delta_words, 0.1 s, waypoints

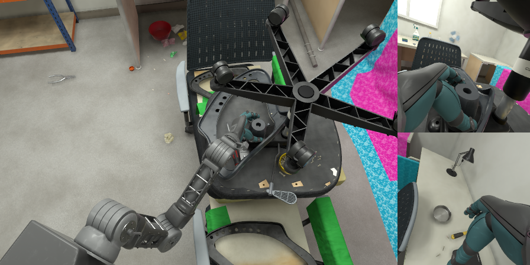R 102 701 -257, 0 100 0, 89 0 -46, 96, tips 15 -12 123, 21 106 124, 4 106 125, -13 107 122. L 195 983 573, 78 58 22, 12 19 -97, 75, tips 14 -2 124, 21 -92 126, 4 -92 126, -13 -92 121. Base. Camera 1890, -2 87 49, 100 3 0

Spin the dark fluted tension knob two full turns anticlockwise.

R right 0 L up 1 cw 18 open 1t501500500i500499500m500500500r500500500 B500500500
